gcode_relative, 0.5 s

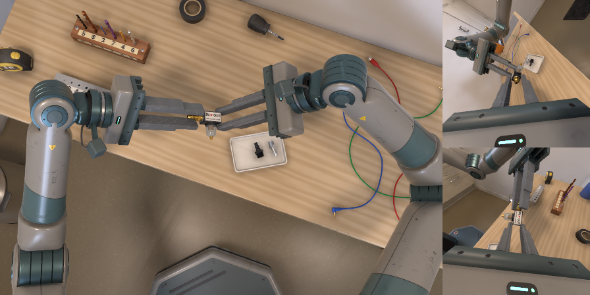R 545 -280 983, 24 72 -65, 92 -37 -7, 21. L 570 -226 1008, -36 -81 -46, -37 57 -73, 28. Camera 385 -187 1836, 13 -7 -99, -44 -90 1

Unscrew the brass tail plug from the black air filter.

T1 G91 G1 X0.0 Y0.0 Z0.0 A0.0 B0.0 C0.0 S0.0
T2 G91 G1 X0.3 Y-0.3 Z-0.5 A5.2 B10.1 C6.0 S0.0
